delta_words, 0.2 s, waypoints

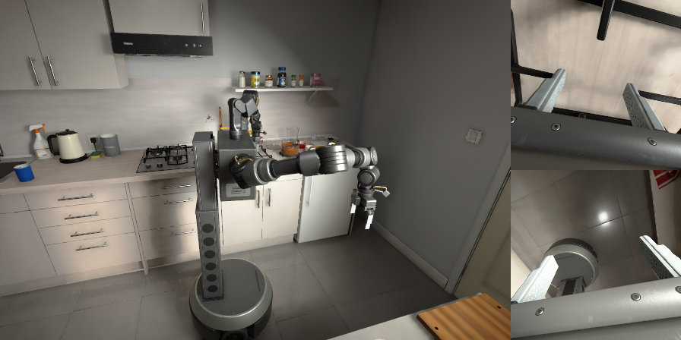R 468 621 910, 0 100 0, 14 0 -99, 110. L 12 664 1970, 0 100 0, 27 0 -96, 77. Base. Camera 1618, 0 40 92, 100 -1 0

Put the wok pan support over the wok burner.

R right 0 L up 19 away 1 tipaway 0 open 23 B500500500
